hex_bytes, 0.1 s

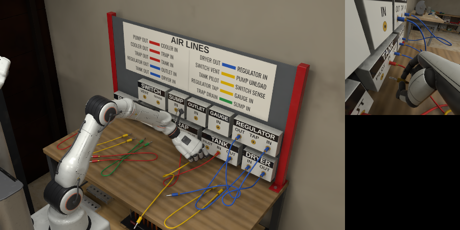R 143 1189 1517, 32 88 35, 73 1 -68, 0, tips 24 52 154, 27 80 156, 9 64 89, -14 62 79, -31 60 72. Base. Camera 1251, 0 53 85, 100 0 0

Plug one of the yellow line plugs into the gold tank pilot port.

8077FD808800800800FF7800800800800800800800800800800800800800800800800800800
